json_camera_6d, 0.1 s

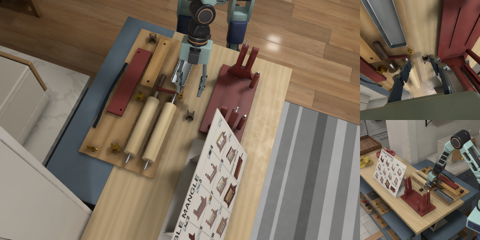R 33 -110 1179, -11 75 65, 98 21 -7, 60. Base. Camera 1108, 5 -41 -91
{"arm": {"position": [0.033, -0.110, 1.179], "rotation": [0.189, -0.627, 0.756, 0.975, 0.210, -0.070], "gripper": 0.060}, "base": [0.000, 0.000, 0.000]}

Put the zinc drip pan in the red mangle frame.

{"arm": {"position": [0.029, -0.155, 1.189], "rotation": [0.227, -0.676, 0.701, 0.966, 0.247, -0.075], "gripper": 0.073}, "base": [0.000, 0.000, 0.000]}
